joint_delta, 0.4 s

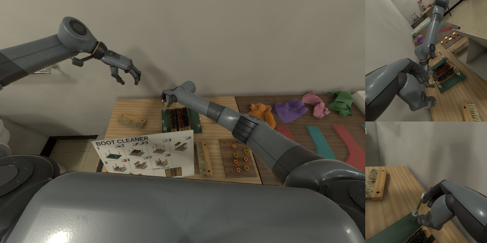R joints 50 9 -61 59 57 -36 14, 611 146 107, -15 27 -95, 76 65 6, 31, tips 17 24 124, 26 71 125, 6 70 125, -13 41 60. L joints 57 84 -66 84 -48 66 102, 543 281 340, 0 0 -100, -18 98 0, 44, tips 17 -16 123, 26 -77 125, 6 -77 124, -13 -40 66. Torso joints 783. Base. Head 4 60. Camera 117 5 741, 50 3 -87, 7 -100 0

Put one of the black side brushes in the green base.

R459619559709378381637551t500473500i503527500m500527500r500499507 L500499500500499499500500t500500500i500500500m500500500r500500500 T501 B500500500
